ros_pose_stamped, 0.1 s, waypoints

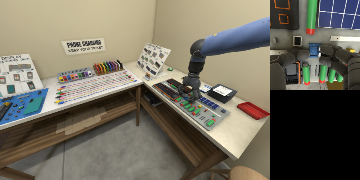R 746 -130 17, -7 -9 -99, -61 -78 11, 23, tips 0 -24 159, 15 22 161, -15 21 161. Camera 136 29 476, 74 31 -60, 38 -92 0
pose: {position: {x: 0.7459, y: -0.1299, z: 0.0170}, orientation: {x: 0.944, y: -0.326, z: -0.018, w: 0.053}}
gripper: {position: 0.0231}
thumb: {thumb_x: 0.0000, thumb_y: -0.0243, thumb_z: 0.1591}
index: {index_x: 0.0152, index_y: 0.0216, index_z: 0.1608}
middle: {middle_x: -0.0152, middle_y: 0.0210, middle_z: 0.1606}

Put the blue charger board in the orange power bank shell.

pose: {position: {x: 0.7459, y: -0.1298, z: 0.0165}, orientation: {x: 0.944, y: -0.325, z: -0.017, w: 0.053}}
gripper: {position: 0.0081}
thumb: {thumb_x: 0.0000, thumb_y: -0.0222, thumb_z: 0.1570}
index: {index_x: 0.0152, index_y: 0.0197, index_z: 0.1587}
middle: {middle_x: -0.0152, middle_y: 0.0191, middle_z: 0.1586}
